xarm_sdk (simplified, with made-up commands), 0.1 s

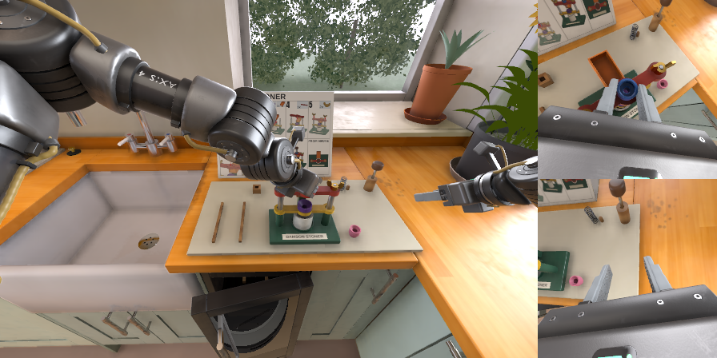R 510 -431 159, 66 14 -74, 22 -98 1, 52. L 523 -104 187, 52 -49 -70, -69 -72 -1, 31. Base. Camera 133 -1 510, 79 -1 -61, -1 -100 0
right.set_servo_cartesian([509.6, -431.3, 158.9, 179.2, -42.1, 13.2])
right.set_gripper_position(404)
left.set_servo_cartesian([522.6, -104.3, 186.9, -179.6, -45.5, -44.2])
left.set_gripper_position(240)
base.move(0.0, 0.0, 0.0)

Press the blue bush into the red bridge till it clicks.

right.set_servo_cartesian([537.5, -410.7, 148.7, 179.1, -42.4, 14.3])
left.set_servo_cartesian([523.0, -105.8, 182.5, -179.8, -43.5, -44.2])
left.set_gripper_position(148)
base.move(0.1, 0.0, 0.0)
